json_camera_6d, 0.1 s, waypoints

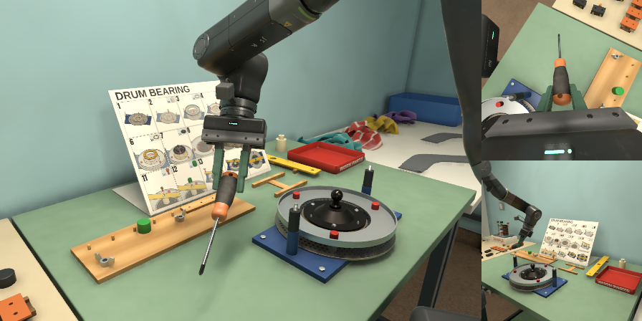R -22 44 609, -12 98 -13, -98 -9 17, 32. Base. Camera 1239, 2 -94 -34
{"arm": {"position": [-0.022, 0.044, 0.609], "rotation": [-0.153, -0.152, -0.977, -0.981, -0.094, 0.168], "gripper": 0.032}, "base": [0.000, 0.000, 0.000]}

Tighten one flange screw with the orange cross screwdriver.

{"arm": {"position": [0.011, -0.012, 0.609], "rotation": [-0.108, 0.070, -0.992, -0.992, -0.067, 0.103], "gripper": 0.000}, "base": [0.000, 0.000, 0.000]}
